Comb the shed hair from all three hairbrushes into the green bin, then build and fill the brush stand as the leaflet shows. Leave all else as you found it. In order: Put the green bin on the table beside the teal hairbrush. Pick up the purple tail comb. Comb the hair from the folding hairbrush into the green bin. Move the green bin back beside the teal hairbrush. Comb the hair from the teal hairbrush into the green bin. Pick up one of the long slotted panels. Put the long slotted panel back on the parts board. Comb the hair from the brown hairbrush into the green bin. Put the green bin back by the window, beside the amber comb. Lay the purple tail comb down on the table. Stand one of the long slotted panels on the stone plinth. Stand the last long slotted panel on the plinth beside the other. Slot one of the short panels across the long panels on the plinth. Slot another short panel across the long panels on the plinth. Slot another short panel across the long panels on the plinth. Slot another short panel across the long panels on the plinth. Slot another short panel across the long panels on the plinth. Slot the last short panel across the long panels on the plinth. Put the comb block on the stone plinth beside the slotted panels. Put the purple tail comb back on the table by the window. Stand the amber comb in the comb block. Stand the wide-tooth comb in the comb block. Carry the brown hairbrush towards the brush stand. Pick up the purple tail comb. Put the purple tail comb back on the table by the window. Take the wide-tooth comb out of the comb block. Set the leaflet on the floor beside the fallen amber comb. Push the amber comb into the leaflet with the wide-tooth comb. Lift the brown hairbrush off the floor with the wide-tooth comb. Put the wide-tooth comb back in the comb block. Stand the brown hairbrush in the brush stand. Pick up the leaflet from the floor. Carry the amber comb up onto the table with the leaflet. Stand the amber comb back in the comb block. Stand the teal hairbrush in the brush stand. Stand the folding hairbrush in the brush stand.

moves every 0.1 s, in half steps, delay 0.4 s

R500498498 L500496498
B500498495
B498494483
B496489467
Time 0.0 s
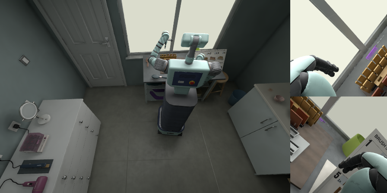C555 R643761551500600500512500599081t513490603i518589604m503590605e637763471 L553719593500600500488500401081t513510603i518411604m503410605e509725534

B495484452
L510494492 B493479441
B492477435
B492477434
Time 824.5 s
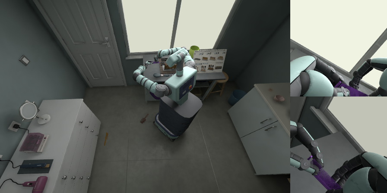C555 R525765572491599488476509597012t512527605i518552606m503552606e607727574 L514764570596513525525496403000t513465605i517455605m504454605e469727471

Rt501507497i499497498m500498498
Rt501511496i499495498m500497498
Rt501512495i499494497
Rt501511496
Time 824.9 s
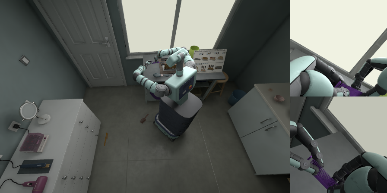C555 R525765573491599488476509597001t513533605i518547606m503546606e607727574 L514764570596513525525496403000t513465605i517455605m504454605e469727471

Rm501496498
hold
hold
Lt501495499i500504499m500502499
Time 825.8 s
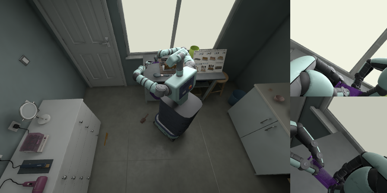C555 R525765572491599488476509597000t512534604i518545605m504546605e607727574 L514764570596513525525496403000t513466605i517455605m504454605e469727471

Lt500509500i500491500m500492500
Lt500512500i500489500m500490500
Li500492500
hold
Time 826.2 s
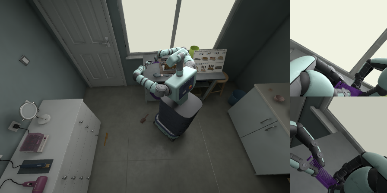C555 R525765573491599488476509597000t512534604i518545605m504546605e607727574 L514764570596513525525496403003t513468605i517453605m504452605e469727471

hold
Lt499501500
Lm499500500
hold
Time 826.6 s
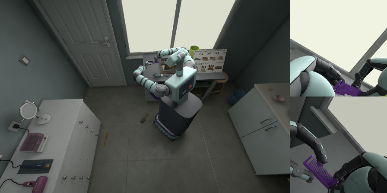C555 R525765573491599488476509597000t512534604i518545605m504546605e607727574 L514764570596513525525496403024t513479605i517442605m504442605e469727471

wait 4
L498496496
L494496495
L482496493
L468494489
L459490484
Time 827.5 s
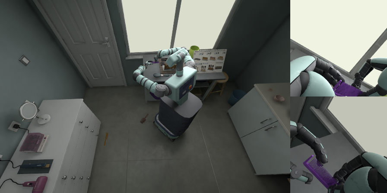C555 R525765573491599488476509597000t512534604i518545605m504546605e607727574 L514764570596513525525496403026t512480605i517442605m503441605e469727471

L453488484
L458490485
L468492489
L481494492
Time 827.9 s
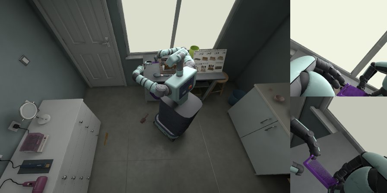C555 R525765573491599488476509597000t512534604i518545605m504546605e607727574 L508763568596513525526496403026t512480605i517442605m503441605e468726470

hold
hold
hold
hold
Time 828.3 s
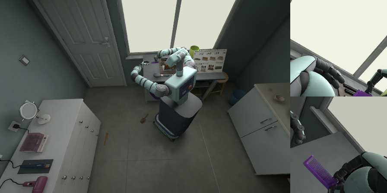C555 R525765572491599488476509597000t512534604i518545605m504546605e607727574 L500762566596513525525496403026t512480605i517442605m503441605e466725467

hold
L501496496
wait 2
R502490510498502499500 L500496497
R502482525497506495500
R502470547495512493500
R504460566495516490500
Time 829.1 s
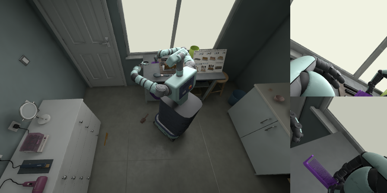C555 R525765572491599488476509597000t512534604i518545605m504546605e607727574 L499762566596513525525496403026t512480605i517442605m503441605e465725467

R507452582492518488500
R509448589493520486500i500495499
R516452592499518486500
R525462592506516487500
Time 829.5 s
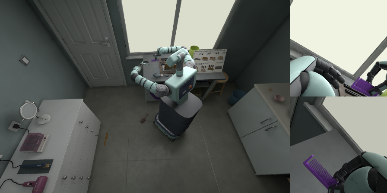C555 R525760581494599485483513598000t512534604i518545605m504546605e606725574 L499762566596513525525496403026t512480605i517442605m503441605e465725467

R536476588516510487500
R547488587522504487500
R553496586526502488500
R555502586529500488500
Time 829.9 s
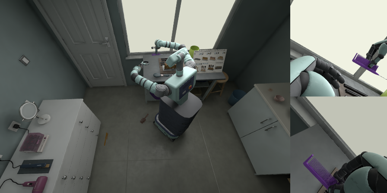C555 R528751601502598481498519598000t513535604i518546606m504546605e602718574 L499762566596513525525496403026t512480605i517442605m503441605e465725467

R557504587532498487500
R558504586532498487500
R561508580530498489500
R563516574526496491500
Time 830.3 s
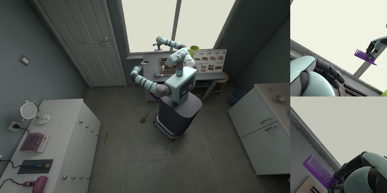C555 R538749621511599496502504600000t513535604i518546606m504546605e603718574 L499762566596513525525496403026t512480605i517442605m503441605e465725467

R568528562521496497500
R572540551517494501500
R579552540513492506500
R582560530509490511500
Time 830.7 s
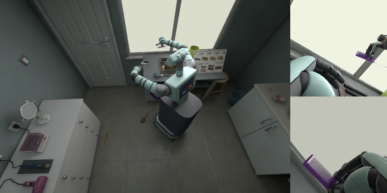C555 R551751641520597517501483598000t513535604i518546606m504546605e608721574 L499762566596513525525496403026t512480605i517442605m503441605e465725467

R582562527505490512500
R582562527505490512500
R582562527505490512500
R582562527505490512500
